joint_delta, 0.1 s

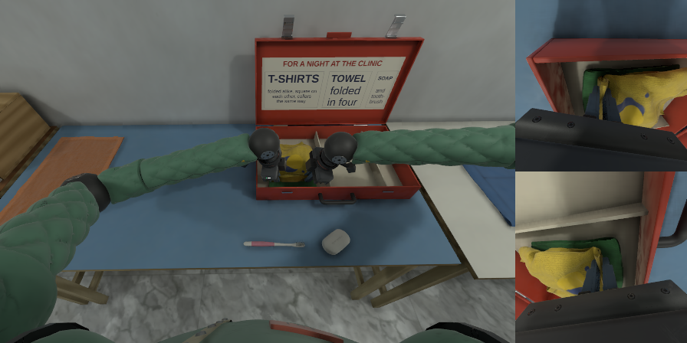R joints 80 56 -107 124 -121 56 163, 637 -183 49, 24 23 -94, -97 -4 -26, 7. L joints 52 28 -74 115 -130 85 157, 637 -70 50, 18 -24 -95, 96 -17 22, 7. Torso joints 708. Base. Head 0 50. Camera 140 -3 682, 64 0 -77, 0 -100 0

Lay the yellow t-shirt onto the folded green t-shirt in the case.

R498501499502499498496498 L498501498500502499495497
